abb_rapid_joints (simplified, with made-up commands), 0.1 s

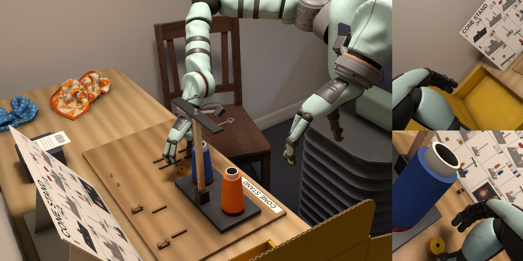R joints 92 63 -105 106 57 -42 85, 540 -185 69, 0 1 -100, 95 31 0, 44, tips 13 11 104, 20 68 105, 5 68 105. L joints 89 84 -51 113 113 -101 83, 500 269 360, 0 0 -100, -100 0 0, 81, tips 13 10 103, 18 -89 104, 3 -90 105. Torso joints 241. Base. Camera 892 671 747, -36 -76 -54, -88 46 -6
T_ROB_R: MoveAbsJ [91.7,63.4,-105.4,106.3,57.1,-42.3,84.5], v10, fine, tool0;
T_ROB_R: g_MoveTo 43.8;
T_ROB_R: Set_thumb [12.6,11.3,104.3];
T_ROB_R: Set_index [19.9,67.6,105.2];
T_ROB_R: Set_middle [5.1,67.9,104.9];
T_ROB_L: MoveAbsJ [89.0,84.2,-51.3,113.2,113.1,-100.8,83.0], v10, fine, tool0;
T_ROB_L: g_MoveTo 80.6;
T_ROB_L: Set_thumb [12.7,10.3,103.3];
T_ROB_L: Set_index [17.8,-89.0,104.3];
T_ROB_L: Set_middle [3.4,-89.5,105.2];
Set_torso [240.9];
Set_base [0.0,0.0,0.0];

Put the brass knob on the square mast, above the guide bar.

T_ROB_R: MoveAbsJ [89.8,62.3,-104.9,104.9,55.2,-41.8,85.1], v80, fine, tool0;
T_ROB_R: g_MoveTo 41.0;
T_ROB_R: Set_thumb [12.6,14.3,104.3];
T_ROB_R: Set_index [19.9,64.6,105.2];
T_ROB_R: Set_middle [5.1,65.9,104.9];
T_ROB_L: MoveAbsJ [89.0,84.1,-51.3,113.2,113.1,-100.8,83.0], v10, fine, tool0;
Set_base [0.0,0.1,0.0];
